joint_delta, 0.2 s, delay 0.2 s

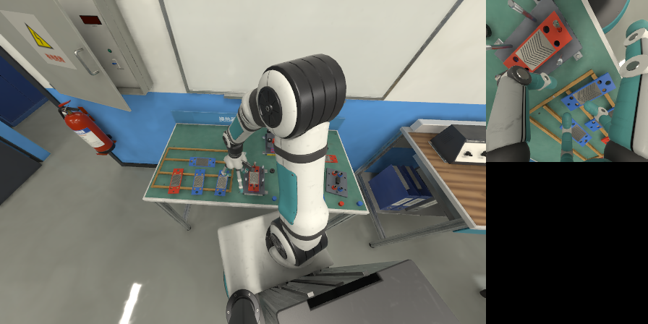R joints -12 17 130 -1 33 -57, 447 79 117, 0 -1 -100, 35 94 -1, 60, tips 0 -39 140, 112 -36 130, 22 31 140, -23 31 141, -113 -37 129. Torso joints 692. Base. Camera 11 167 828, 56 -16 -82, -27 -96 0

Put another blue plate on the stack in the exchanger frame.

R398588431507479601500t500500501i501500499m500500500r499500500l499500499 B500500500
